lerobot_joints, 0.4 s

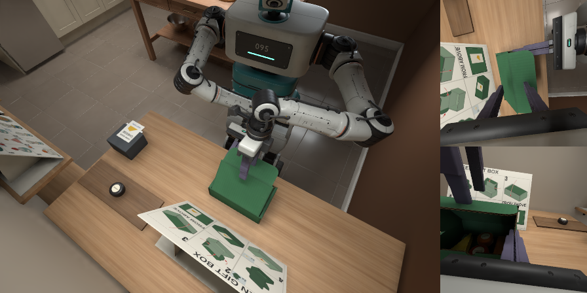R joints 86 -9 -125 106 21 -108 134, 486 27 102, 95 -9 -31, -10 -99 -2, 2. L joints 87 31 -72 98 81 -102 -30, 502 123 201, 18 -1 -98, -98 8 -18, 56. Torso joints 389. Base. Camera 824 215 850, -46 -28 -84, -47 88 -3
{"right_j1.pos": 86.3, "right_j2.pos": -8.6, "right_j3.pos": -124.5, "right_j4.pos": 106.1, "right_j5.pos": 21.0, "right_j6.pos": -108.3, "right_j7.pos": 134.0, "right_grip.pos": 1, "left_j1.pos": 87.4, "left_j2.pos": 30.5, "left_j3.pos": -71.6, "left_j4.pos": 97.9, "left_j5.pos": 80.9, "left_j6.pos": -102.3, "left_j7.pos": -29.9, "left_grip.pos": 44, "t1.pos": 388.9, "forward.pos": 0.0, "left.pos": 0.0, "turn_left.pos": 0.0}

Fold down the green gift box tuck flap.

{"right_j1.pos": 86.6, "right_j2.pos": -8.2, "right_j3.pos": -123.7, "right_j4.pos": 106.1, "right_j5.pos": 21.8, "right_j6.pos": -107.6, "right_j7.pos": 133.2, "right_grip.pos": 0, "left_j1.pos": 84.3, "left_j2.pos": 29.4, "left_j3.pos": -73.2, "left_j4.pos": 94.1, "left_j5.pos": 80.3, "left_j6.pos": -100.6, "left_j7.pos": -32.5, "left_grip.pos": 46, "t1.pos": 388.8, "forward.pos": 0.0, "left.pos": 0.1, "turn_left.pos": 0.0}
